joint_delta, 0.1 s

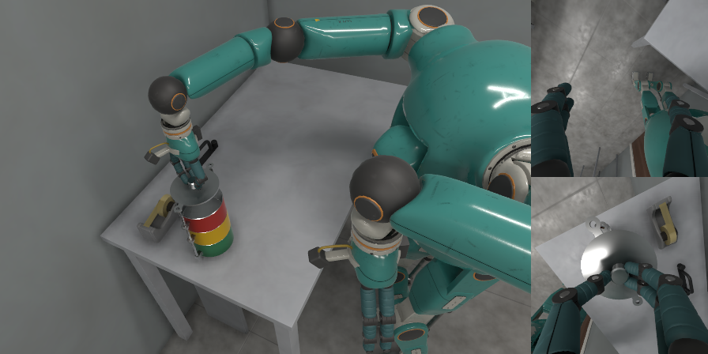R joints 106 24 -77 47 96 -91 96, 598 -29 246, 2 0 -100, 62 -78 2, 16, tips 0 -19 145, 12 15 147, -12 13 146. L joints 26 121 5 129 -54 86 -48, 286 334 340, 0 0 -100, 0 -100 0, 126, tips 0 75 145, 12 -74 147, -12 -74 147. Torso joints 472. Base. Camera 393 614 903, 4 -69 -72, -99 4 -10

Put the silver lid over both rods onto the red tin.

R489497499502493510502485t500515494i500486495m500490496 B500500500
